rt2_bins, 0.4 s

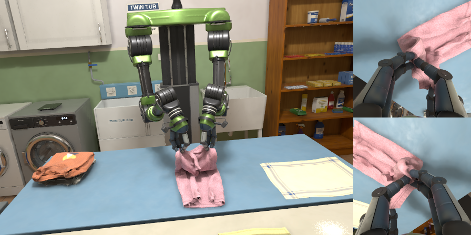R 552 -67 992, -1 -1 -100, -78 -62 1, 0, tips 0 -11 144, 12 3 146, -12 0 146. L 552 57 992, -1 0 -100, 78 -62 -1, 0, tips 0 12 144, 12 -3 146, -12 -1 145. Base. Camera 1541 -138 1458, -95 6 -31, 8 99 -6

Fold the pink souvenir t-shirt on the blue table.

0 133 128 128 128 128 128 255 128 128 128 128 128 128 128 128 128 133 128 128 128 128 129 255 128 128 128 128 128 128 128 128 128 128 128 128
